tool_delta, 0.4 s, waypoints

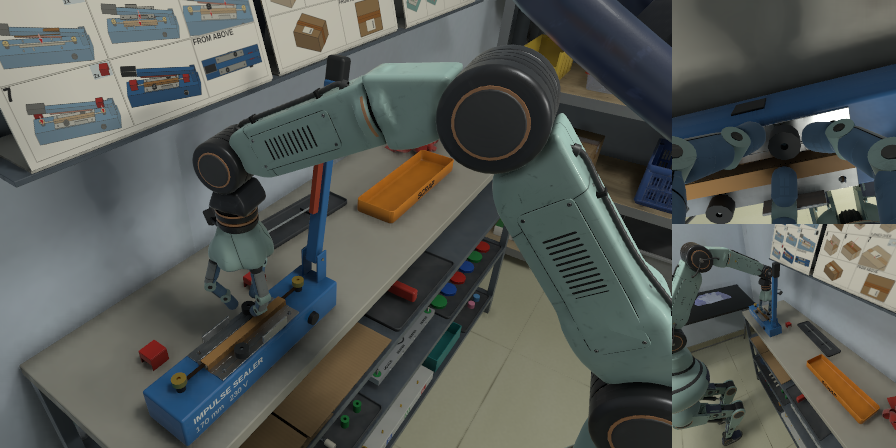R -134 556 593, 0 100 0, 98 0 17, 28, tips 0 -22 147, 19 11 146, -19 11 147. Base. Camera 1489, 1 57 82, 100 -1 0

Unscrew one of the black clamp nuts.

R500500500500501544500t500500500i500500500m499500500 B500500500
